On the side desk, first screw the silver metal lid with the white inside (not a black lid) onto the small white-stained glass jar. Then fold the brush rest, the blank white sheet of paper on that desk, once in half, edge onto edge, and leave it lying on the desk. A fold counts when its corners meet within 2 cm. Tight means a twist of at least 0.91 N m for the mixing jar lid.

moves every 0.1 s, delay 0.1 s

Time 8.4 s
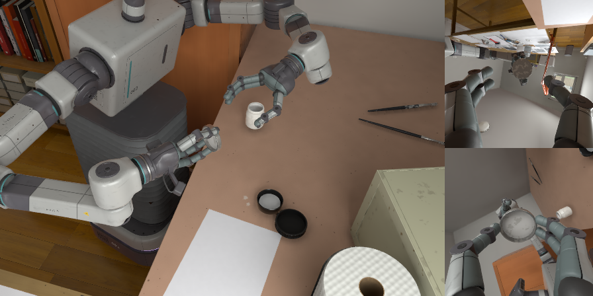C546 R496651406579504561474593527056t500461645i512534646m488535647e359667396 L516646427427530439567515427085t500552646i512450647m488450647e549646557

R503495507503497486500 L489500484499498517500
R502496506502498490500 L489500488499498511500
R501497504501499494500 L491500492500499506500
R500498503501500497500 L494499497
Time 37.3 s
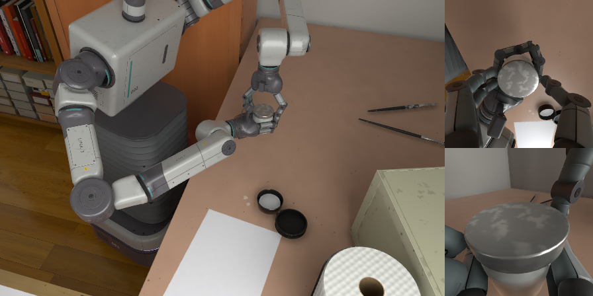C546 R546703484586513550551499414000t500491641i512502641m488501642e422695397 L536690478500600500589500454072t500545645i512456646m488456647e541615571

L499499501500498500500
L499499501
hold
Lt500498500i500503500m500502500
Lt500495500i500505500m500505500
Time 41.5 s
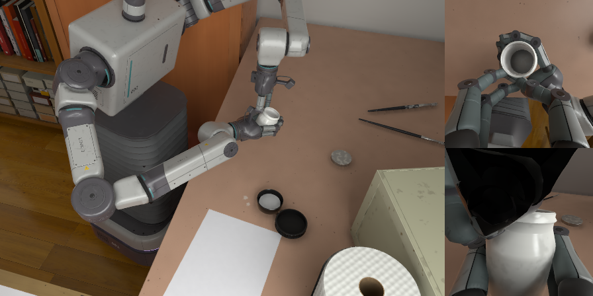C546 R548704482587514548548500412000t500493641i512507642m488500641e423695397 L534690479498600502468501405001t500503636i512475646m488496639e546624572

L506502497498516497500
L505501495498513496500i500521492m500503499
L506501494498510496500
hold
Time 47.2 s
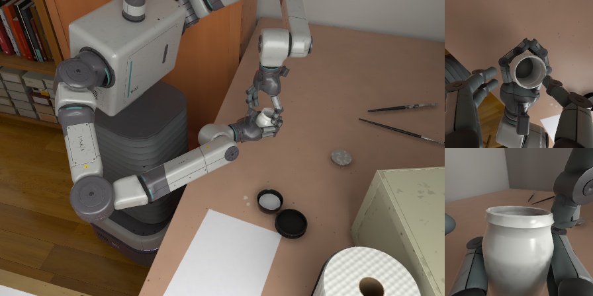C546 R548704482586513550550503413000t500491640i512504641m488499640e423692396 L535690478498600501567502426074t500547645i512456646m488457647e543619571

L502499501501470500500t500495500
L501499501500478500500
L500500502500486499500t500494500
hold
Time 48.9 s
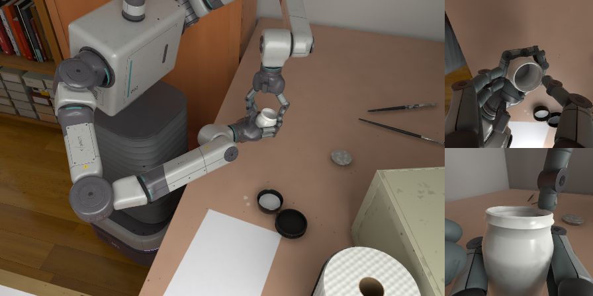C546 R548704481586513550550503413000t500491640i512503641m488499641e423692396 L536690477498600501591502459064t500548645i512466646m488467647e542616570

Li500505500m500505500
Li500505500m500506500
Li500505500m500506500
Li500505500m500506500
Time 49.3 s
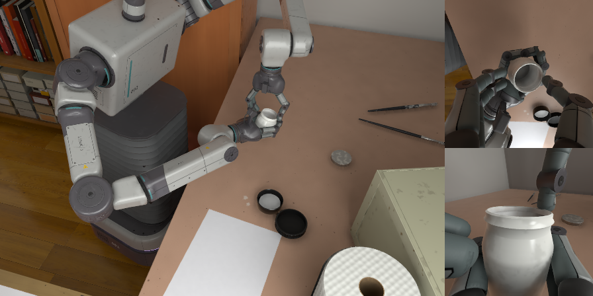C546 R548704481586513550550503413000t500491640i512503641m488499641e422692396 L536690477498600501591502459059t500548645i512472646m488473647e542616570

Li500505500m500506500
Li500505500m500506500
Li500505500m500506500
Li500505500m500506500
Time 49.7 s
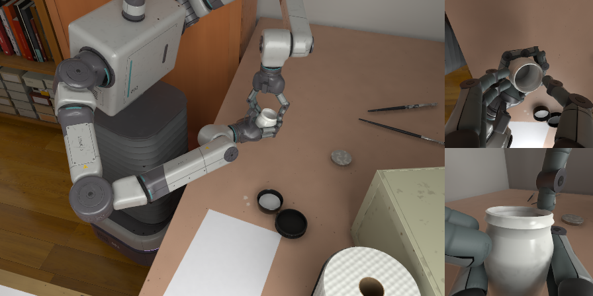C546 R548704481586512550550503413000t500491640i512503641m488499641e422692396 L536690477498600501591502459053t500548645i512478646m488480647e542616570

Li500505500m500506500
Li500505500m500506499
Li500505500m500501499
Li500505500
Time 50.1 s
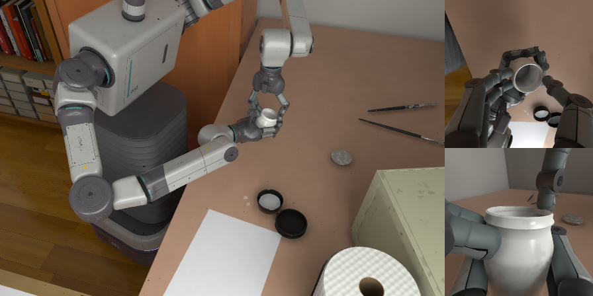C546 R548704481586512550550503413000t500491640i512503641m488499641e422692396 L536690477498600501591502459047t500549645i512484647m488485647e542616570

L499499501i500501500m500502500
Lt500492500i500503498m500506498
Lt500491500
Li500504498m500505498
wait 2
Lt500496500i500502499m500503499
Lt500501500i500499500m500501500
Lm500499500
Lt500502500i500498500m500498500
Lt500502500i500498500m500497500
Lt500503500i500497500m500496500
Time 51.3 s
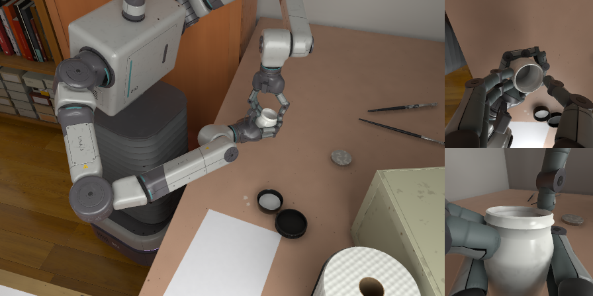C546 R548704481586512550550503413000t500491640i512503641m488499641e423692396 L536690477498600501591502459050t500550645i512483646m488484647e542616570

Lt500508500i500487500m500487500
Lt500513500i500476500m500477500
Lt500514500i500470500m500470500
Lt500508500
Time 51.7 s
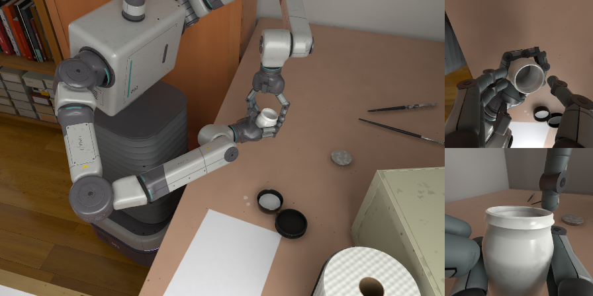C546 R548704481586512550550503413000t500491640i512503641m488499641e423692396 L536690478498600501591502459075t500560645i512468647m488469647e542617570

Lt500501500
Lt500496501
Lt500495500
Lt500495500
Lt500495500
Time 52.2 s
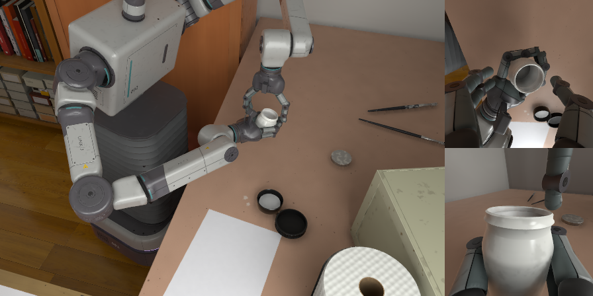C546 R548704481586512550550503413000t500491640i512503641m488499641e423692396 L536690477498600501591502459093t500560645i512450646m488451647e542617570

Lt500496500
Lt500495500
Lt500495500
Lt500495500
Lt500496500
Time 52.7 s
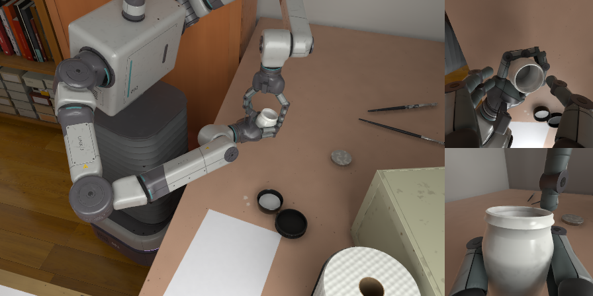C546 R548704481586512550550503413000t500491640i512503641m488499641e423692396 L536690477498600501591502459087t500554645i512450646m488451647e542617570

hold
hold
L499496501
L499491501
Ri500489496m500488494 L500484501
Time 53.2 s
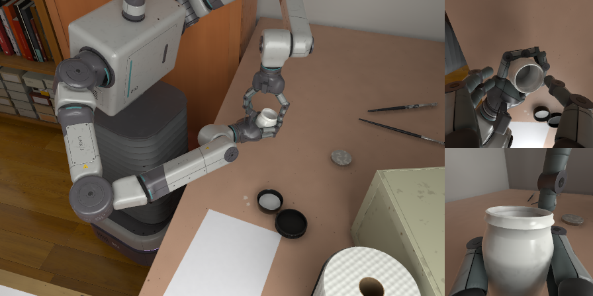C546 R548704481586512550550503413000t500491640i512503641m488499641e423692396 L536690478498600501591502459084t500551645i512450646m488451647e542616570

L501479501
L505477500
L510477500
R499499501 L512479499e497496497
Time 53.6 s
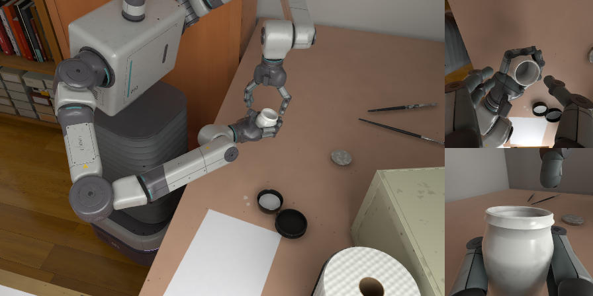C546 R548704481586512550550503413000t500491640i512504641m488499641e423692396 L537683477498600501591502459084t500551645i512450646m488451647e541615571

L511484500e497496497
L506491500
L502495501
hold
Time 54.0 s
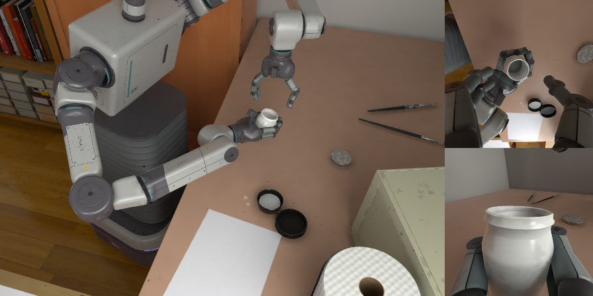C546 R548704481586512550550503413000t500491640i512504641m488499641e423692396 L542677477498600501591502459084t500551645i512450646m488451647e540613571

hold
R499500505 L505500499501499500500t500499500i500502500m500501500
R498503510499500500500 L511502497502498500500t500495500i500505500m500504500
R498506517497499500500 L522506493503496500500t500499500i500502500m500501500
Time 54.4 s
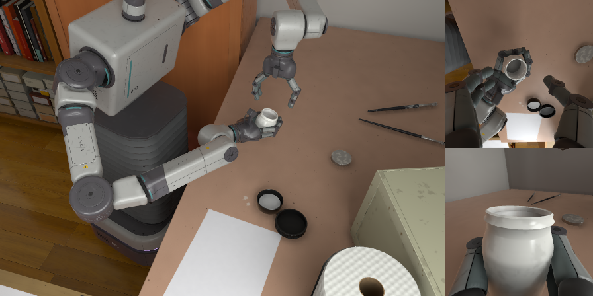C546 R548704482586513550550503413000t500491640i512504641m488499641e423693396 L543677477498600502592503460083t500551645i512451646m488451647e540613570

R498508520495499500500 L532508490503493500500i500499500
R498509523495499500500 L541511487503487499500i500498500m500498500
R497510523495500500500 L547513485502483499500
R497510523495500500500 L548515484501479498500m500499500
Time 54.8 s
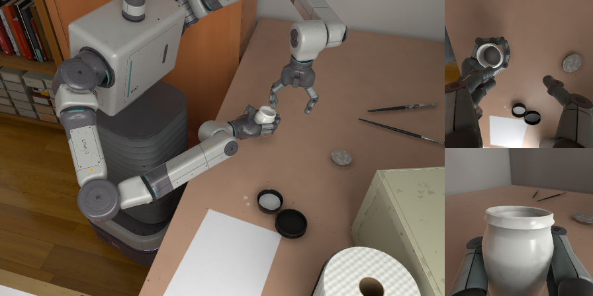C546 R547709491585516550551497414000t500491640i512504641m488499641e425702402 L560682471497600506597504476082t500550645i512451646m488451647e541618560

R497510521496500500500 L547516485501476497500
R498510515497500501500 L544516486500474497500
R498510509 L542516487499472497500
R499508504499500500500 L539516488498471497500
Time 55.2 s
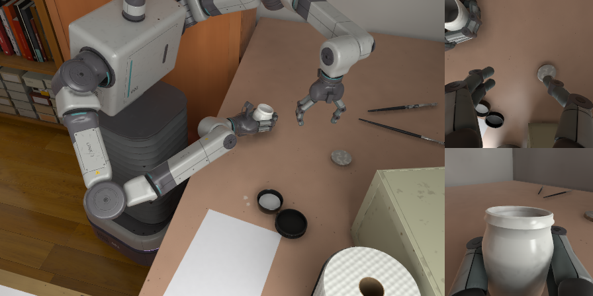C546 R546714497585518549551494414000t500491640i512504641m488499641e426707406 L577688466497600507600502507082t500550645i512451646m488451647e541625551

R499506502 L536517489497470497500
L532517490497471497500
L528517492498473498500
L522517494498476498500
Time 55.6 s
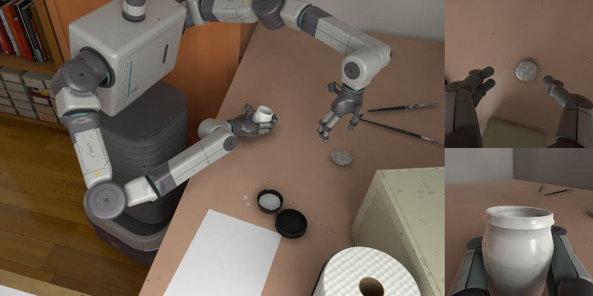C546 R546716497585518549551493414000t500491640i512504641m488499641e426709407 L592695461498600503588500547082t500550645i512451646m488451647e540636540

L516516496497480498500
L510514498498487498500
L504512501499494499500
R499499501 L499507502
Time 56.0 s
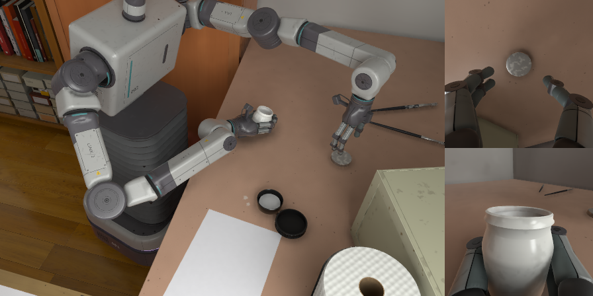C546 R546716497585518549551493414000t500491640i512504641m488499641e426709407 L599702458500600500574500567082t500550645i512451646m488451647e537648531

hold
hold
hold
hold
R499500501t500516492i500491497m500490495 L496504504
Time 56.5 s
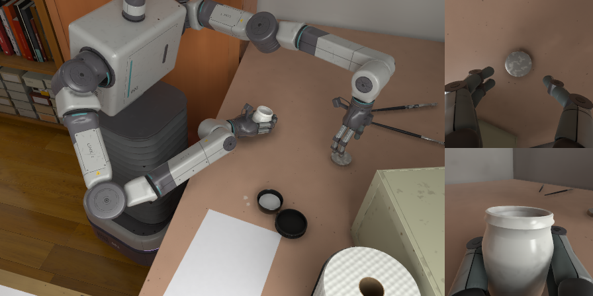C546 R546716497585518549551493414000t500491640i512504641m488499641e426709407 L599704458500600500574500567082t500550645i512451646m488451647e536651529

R499501501t500505498i500497499m500497499 L495510504500499500500
Rt500499500i500501500m500501500 L495516504
R498501500500500501500i500501500 L495520504
R497501500501500501500t500500499i500501500m500502500 L495523503
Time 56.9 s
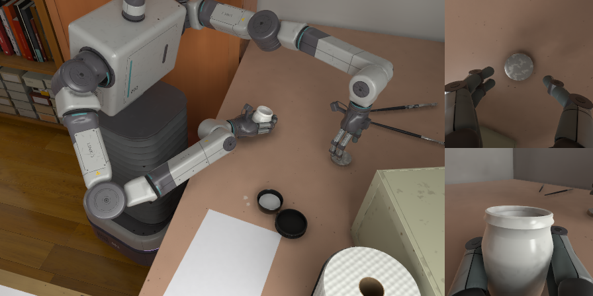C546 R546716497585518549551493414000t500488641i512506642m488500641e426709407 L599709458500600500573500568082t500550645i512451646m488451647e537651531

R497501500501500501500t500500499i500501500m500502500 L496521503
R497501500501500501500t500495500i500507501m500509501 L496517503
R496500500501500501500t500484503i500519503m500524504 L497512503
R496499500501500501500t500473503i500529503m500534504 L497508503
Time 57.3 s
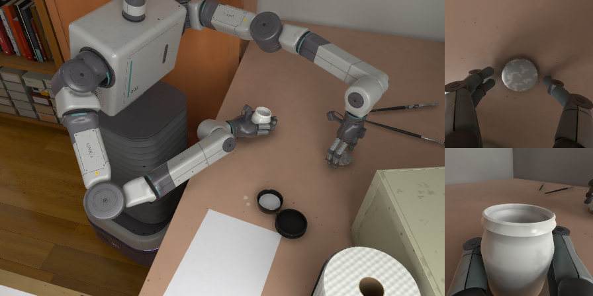C546 R545717497585519550551495414012t500482642i512513643m488509642e425708406 L598718458500600500573500568082t500550645i512451646m488451647e539653533

R497498500501501501500t500472503i500529503m500530504 L497506503
R497499499m500520502
R497500499501500502500t500493501i500509501m500510501 L498503503
R498499499t500500501
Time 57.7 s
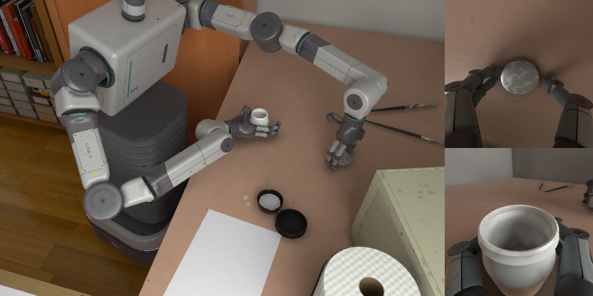C546 R544717496585520549551497414065t500456645i512539646m488538646e424709406 L598719459500600499573501568082t500550645i512451646m488451646e539654533

R498498499
R497499500500500501500
R497499499501501501500t500501500
R497499500501501501500
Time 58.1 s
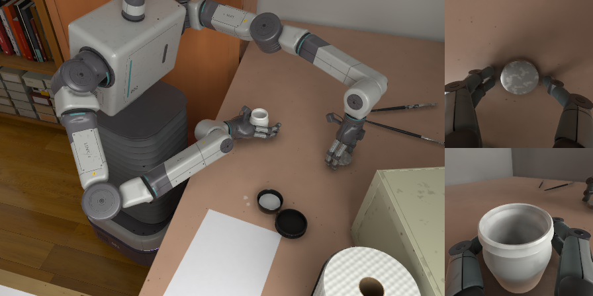C546 R543717496584521549551499414066t500458646i512541646m488540647e423708405 L598719459499600499573501568082t500550645i512451646m488451646e539654533

hold
R499498500500500501500 Li500500501
hold
hold
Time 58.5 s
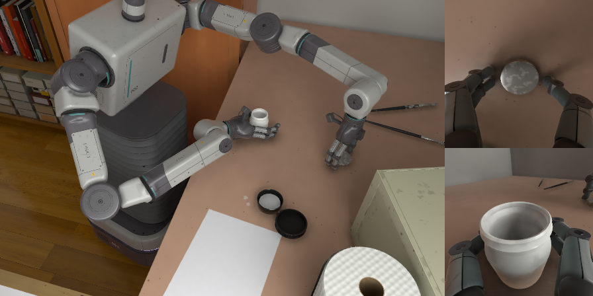C546 R543717495584522549550500413066t500458646i512541646m488540647e423708405 L598719459499600499573501568082t500550645i512451646m488451646e539654533

L497503502t500501501
hold
hold
L497501503t500496500i500505500m500505500
L497499503
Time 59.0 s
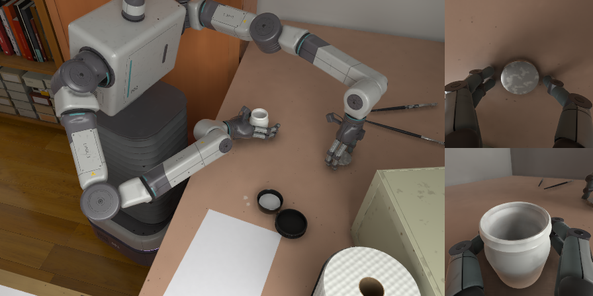C546 R543717495584522549550500413066t500458646i512541646m488540647e423708405 L598719458500600499573501568082t500550646i512452647m488451647e539654533

L497498503
Lt500496500i500505500m500505500
L498498503500500499500i500505500m500505500
Li500505500m500505500
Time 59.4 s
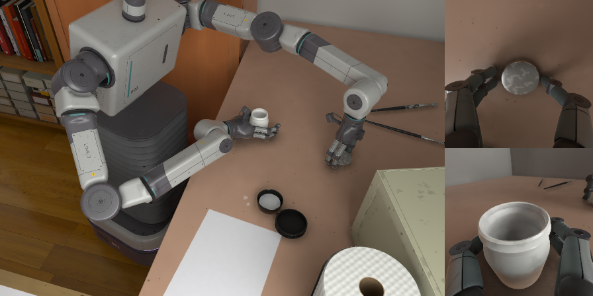C546 R543717495584522549550500414066t500458646i512541646m488540647e423708405 L598719459499600500573501568074t500546646i512455647m488455647e539653534

Lt500498500i500505500m500505500
Lt500496500i500505500m500505500
Li500505500m500505500
Lt500496500i500505500m500505500
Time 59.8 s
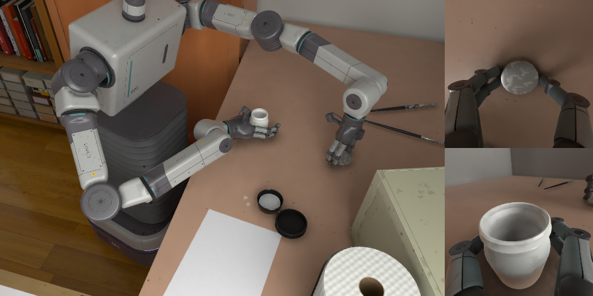C546 R543717495584522549550500414066t500458646i512541646m488540647e423708405 L598718459500600500573500568064t500543646i512462647m488462647e540653534

Lt500495500i500505500m500505500
Lt500499500i500505500m500505500
Li500501500m500501500
Lt500495499i500503499m500503499
Lt500489498i500505499m500506499
Lt500487498i500508499m500508499
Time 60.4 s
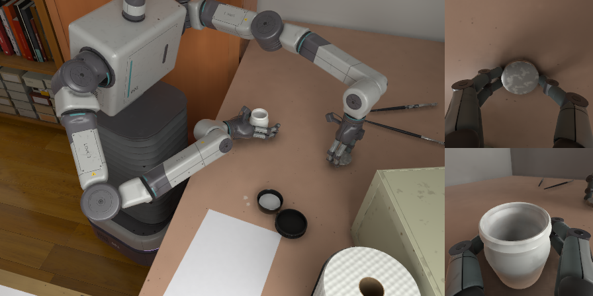C546 R543717495584522549550500414066t500458646i512541646m488540647e423708405 L598718459500600500573500568059t500541646i512465647m488465647e540653534

L497499503i500508499
L496499504t500488499i500510499m500510499
L497499504
hold
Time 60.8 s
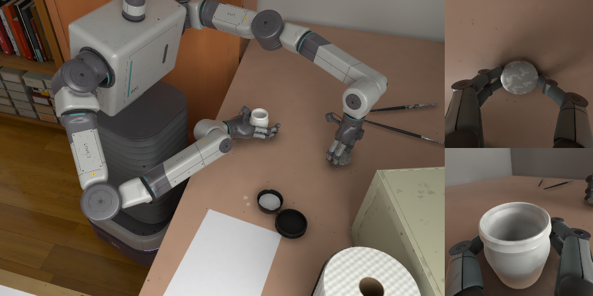C546 R543717495584522549550500414066t500458646i512541646m488540647e423708405 L597718459500600500573500568057t500539645i512466647m488465647e540652535

Lt500488498
hold
R500499501t500505500i500495500m500495500 L498498502
R501499503 L498495502
R502499504t500505500i500495500m500495500 L498492502
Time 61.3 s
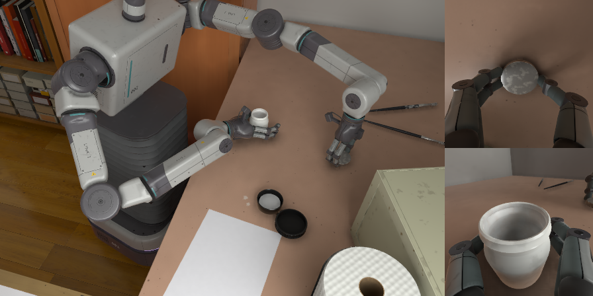C546 R543717495584522549550500413064t500459646i512540647m488540647e423708405 L597718459500600500573500568057t500539645i512466647m488465647e540652535

R502499504t500505500i500495500m500495500 L498491502
R502499503t500505500i500495500m500495500 L497489502
Rt500505500i500495500m500495500 L497485502
Rt500505500i500495500m500495500 L494480503
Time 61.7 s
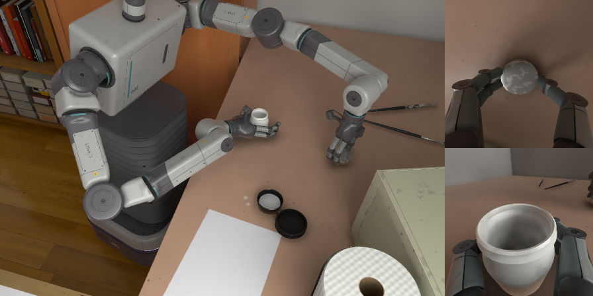C546 R544717496584522549550500414052t500465646i512534647m488534647e424709406 L597716459500600500573500568057t500539645i512466647m488465647e540650535

Rt500506500i500495500m500495500 L490475505500502500500e503490507
Rt500506500i500495500m500495500 L484471507500504500500
Rt500506500i500495500m500495500 L479472509500508500500
Rt500506500i500495500m500495500 L473473510500512500500
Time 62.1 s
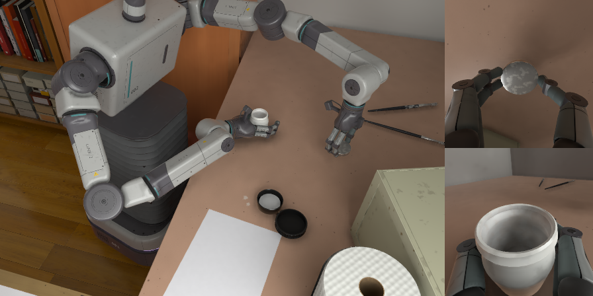C546 R544718496584522549550500414040t500471646i512529647m488528647e424709406 L594707460500600500575500566057t500539645i512466647m488465647e542644540

Rt500506500i500495500m500495500 L468477511500515500500
Rt500506500i500495500m500495500 L464481512500517501500
Rt500506500i500495500m500495500 L460484514500520501500
Rt500506500i500495500m500495500 L458486515500521500500
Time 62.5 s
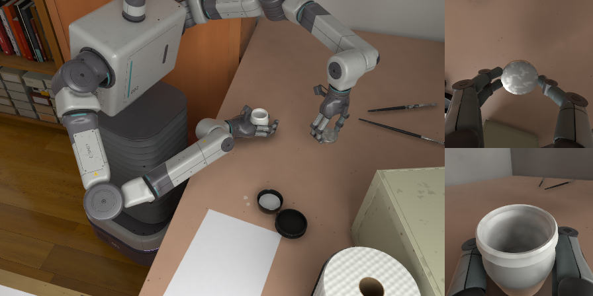C546 R544717497584522549550500414027t500479646i512523647m488523647e424709406 L582697464501600500587500550057t500539645i512466647m488465647e544633552

Rt500506500i500495500m500495500 L456489516501522500500
Rt500506500i500495500m500495500 L453491516501523501500
Rt500501500i500500501m500495500 L454495517501523501500
Ri500501500m500495500 L455499517500522501500
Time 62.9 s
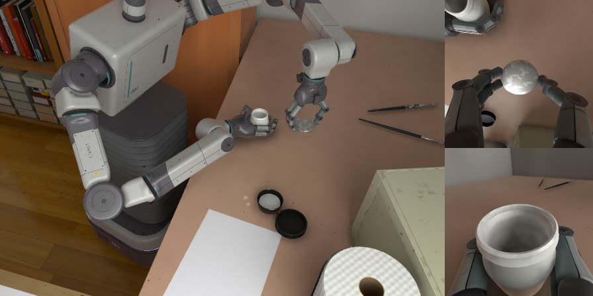C546 R544717497584522549550500414015t500485646i512518647m488517647e424709406 L564693470501600500598499521057t500539645i512466647m488465647e545627563

Rm500495500 L460501517500519500500e501496515
Rm500494500 L467503515500515500500e500496511
Rt500506498i500495499m500497499 L477502511500510501500
Rt500519491i500485495m500489494 L488504507501505501500
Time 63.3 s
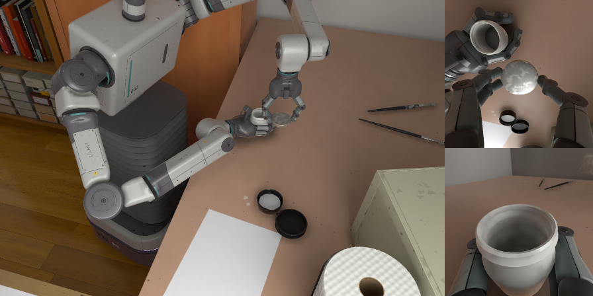C546 R544717497584522549550500414014t500484646i512519647m488512647e424708406 L548693477501600499600499493057t500539645i512466647m488465647e546624571

Rt500529483i500477490m500481489 L495501503
Rt500528482i500478489m500478488 L498499501500500500500
Rt500523486i500485493m500483492
Ri500491497m500487495
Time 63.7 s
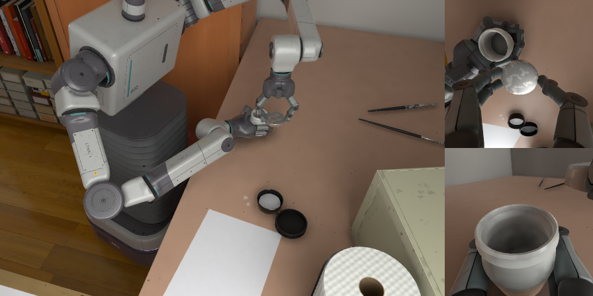C546 R544717496584522549550500414000t500494641i512505641m488503641e424709406 L545695478500600500599500488057t500539645i512466647m488465647e546624572

Ri500492499
hold
L501499499
Ri500490496
hold
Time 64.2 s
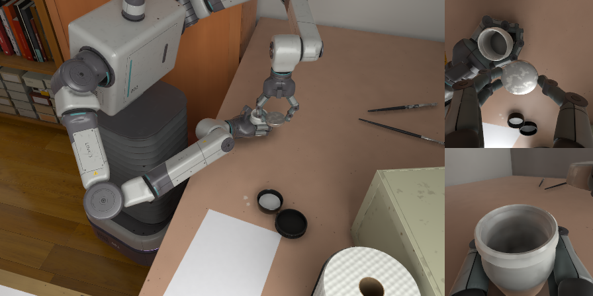C546 R544717497584522549550500414000t500494641i512506642m488503641e424709406 L545695478500600500599500489057t500539645i512466647m488465647e546624572

hold
L497499504
L493500508
L489502514
L486504518
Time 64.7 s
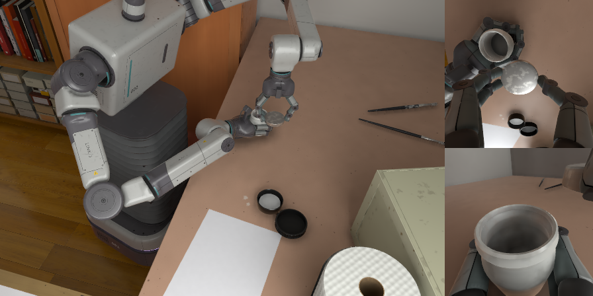C546 R544717496584522549550500414000t500494641i512505641m488503641e424709406 L544695479500600500599500489057t500539645i512466647m488465647e546624573

L485504519
L485504518
L485504517
L483506517i500506498m500504498
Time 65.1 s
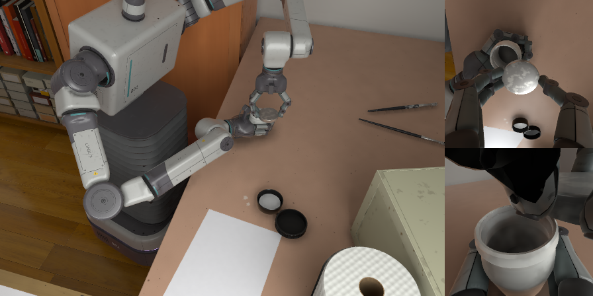C546 R544717497585521548549499413000t500494641i512506641m488503641e423710407 L539696485500600499599499490056t500542645i512468647m488469647e546624579

Ri500488495m500486494 L484505514i500505498m500504498
L486504509
L493501503t500486499i500507499m500508498
hold
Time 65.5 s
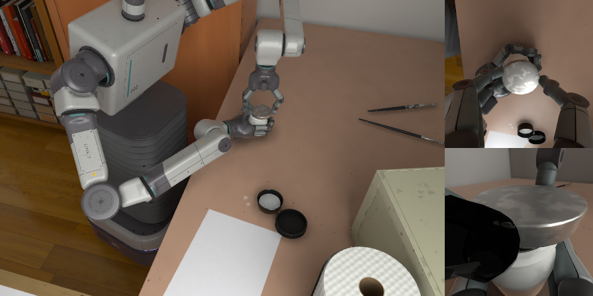C546 R544717496586520548549499413000t500494641i512505641m488503641e423711407 L534698491500600500599500489057t500541645i512467646m488467647e546624583

hold
hold
L498498501500505500500
L498498501500510500500
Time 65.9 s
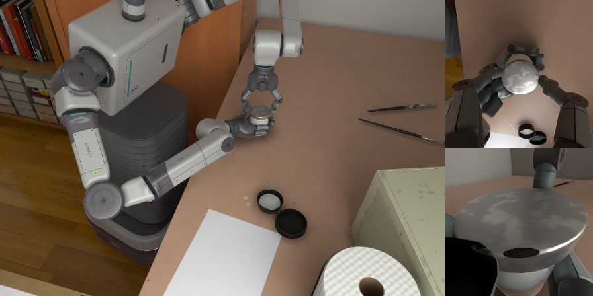C546 R544717497584522549550500413000t500494641i512505640m488503641e424709406 L534699491500600500599500488057t500541645i512467646m488467647e546624583

L498499501500513500500
L499500501500512500500
L499502501500507500500
Ri500490497 L499504501e500501496
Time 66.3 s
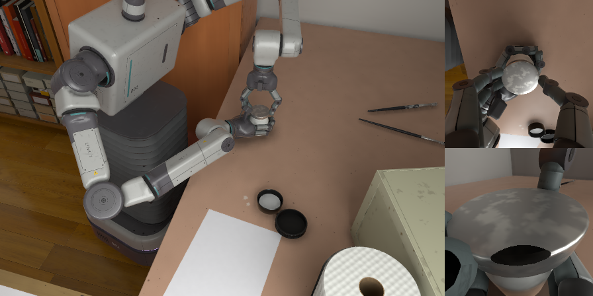C546 R544717497584522549550500414000t500494641i512505640m488503641e424709406 L534699491500600500596500473057t500541645i512467646m488467647e547625583

L499505500
L499504500
L499502500
L499501501
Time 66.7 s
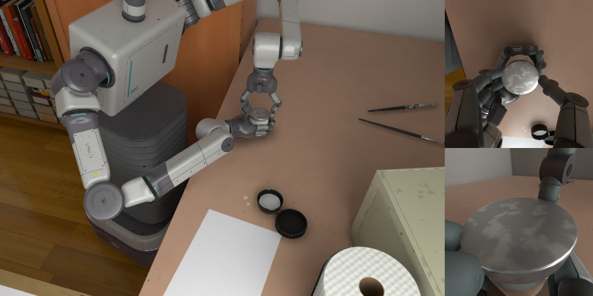C546 R544717497584522549550500414000t500494641i512505641m488503641e424709406 L534701491500600500596500471057t500541645i512467646m488467647e547625583

L499500500
hold
hold
L499500500500504500500t500485497i500513497m500513497
L499500500500508500500t500474494i500521495m500522495
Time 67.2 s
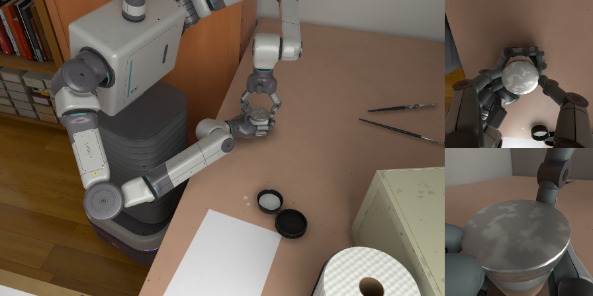C546 R544717496584522549550500414000t500494641i512505641m488503641e424709406 L534702491500600500596500472057t500541646i512467646m488467647e547626583

L499500500500515500500t500464489i500528491m500528491
L499500500500522500500m500528491
L499500500500528500500t500464489i500529491m500529491
L499500500500532500500e503506499
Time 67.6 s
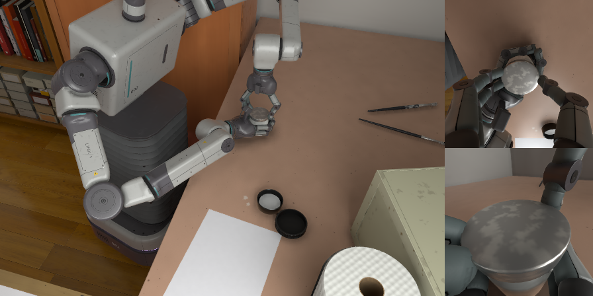C546 R544717496584522549550500414000t500494641i512505641m488503641e424709406 L534702491500600500588500453055t500540645i512468646m488468646e547627583

L499500500499535500500
L499500500499536500500
L499500500500536500500
L499500500500535500500e502505497
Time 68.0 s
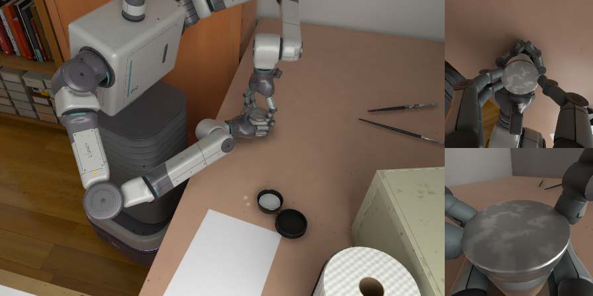C546 R544717496584522549550500414000t500494641i512505641m488503641e424709406 L534702492500600500558500418055t500540645i512468646m488468646e548629584

L499500500500535500500
L499500500499535500500
L499500500499535500500
L499500500500535500500
